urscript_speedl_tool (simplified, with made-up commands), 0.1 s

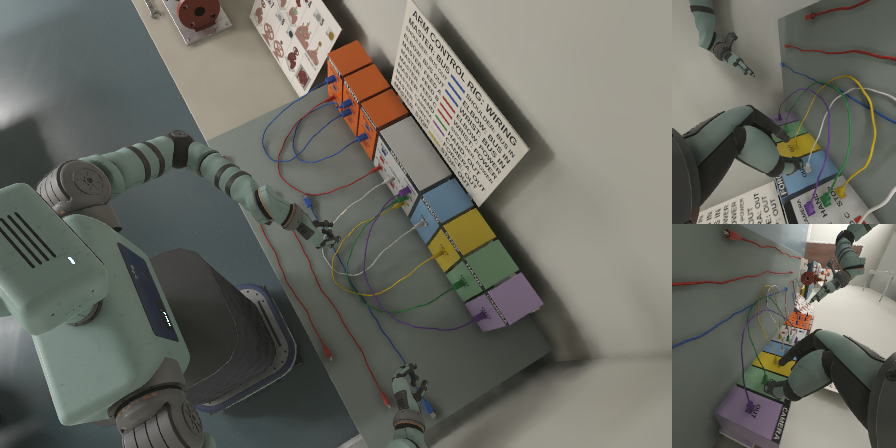R 194 1064 -4, 64 64 43, -54 -3 84, 17, tips 13 19 105, 13 60 105, 5 36 62. L -1 1065 338, 67 65 36, -47 0 88, 16, tips 13 -19 105, 13 -59 105, 5 -37 62. Base. Camera 2058, 1 95 32, 100 -1 0

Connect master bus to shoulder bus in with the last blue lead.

right: speedl(in_tool([-0.004, 0.002, 0.012, 0.00, 0.00, 0.00]), a=5)
right: rq_move(202)
right: set_thumb([0.000, 0.000, 0.000])
right: set_index([0.000, 0.000, 0.000])
right: set_middle([0.000, 0.000, 0.000])
left: speedl(in_tool([-0.003, 0.003, 0.013, 0.00, 0.00, 0.00]), a=5)
left: rq_move(205)
left: set_thumb([0.000, 0.000, 0.000])
left: set_index([0.000, 0.000, 0.000])
left: set_middle([0.000, 0.000, 0.000])
set_base([0.000, 0.000, 0.00])
